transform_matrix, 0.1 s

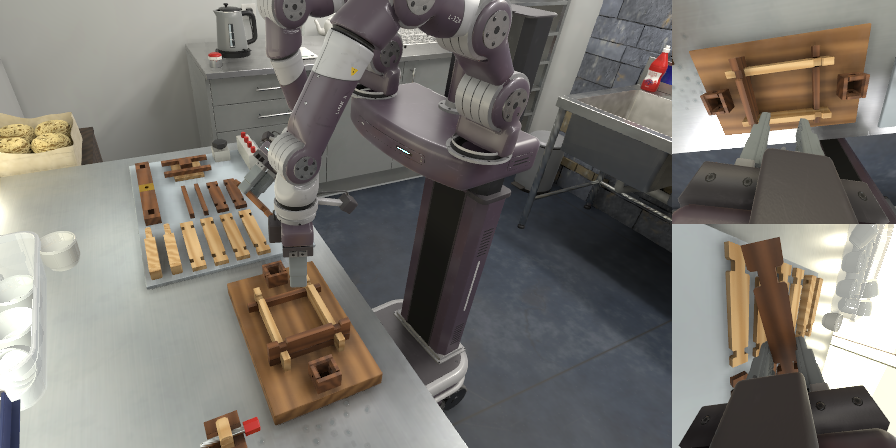R 427 -166 121, 76 4 -65, 63 24 74, 31. L 471 199 162, 0 0 -100, -40 -92 0, 36. Base. Camera 714 712 673, -43 -69 -58, -86 50 4
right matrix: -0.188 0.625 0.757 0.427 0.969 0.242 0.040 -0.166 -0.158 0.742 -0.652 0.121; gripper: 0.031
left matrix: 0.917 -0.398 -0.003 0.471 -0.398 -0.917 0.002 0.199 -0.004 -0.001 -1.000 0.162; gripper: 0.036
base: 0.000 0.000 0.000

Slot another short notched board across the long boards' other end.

right matrix: -0.267 0.421 0.867 0.442 0.956 0.229 0.183 -0.110 -0.121 0.878 -0.463 0.137; gripper: 0.000
left matrix: 0.809 -0.587 -0.004 0.468 -0.587 -0.809 0.003 0.153 -0.005 0.000 -1.000 0.184
